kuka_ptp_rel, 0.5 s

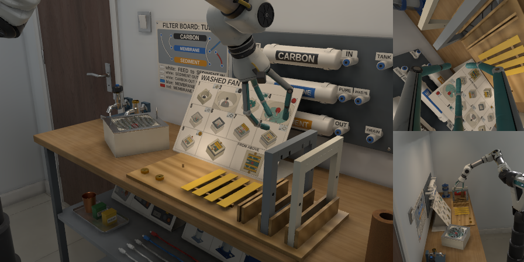R joints 48 123 -77 97 -74 34 63, 320 -748 233, 43 -27 -86, 3 96 -29, 44, tips 0 -28 200, 25 14 200, -25 15 200. Torso joints 479. Base. Camera -600 -951 513, 86 39 -32, 41 -91 -1

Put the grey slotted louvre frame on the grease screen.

PTP_REL {A1 -7.44, A2 -4.01, A3 4.69, A4 -20.80, A5 12.41, A6 25.48, A7 -1.54}
GRIP(44.0)
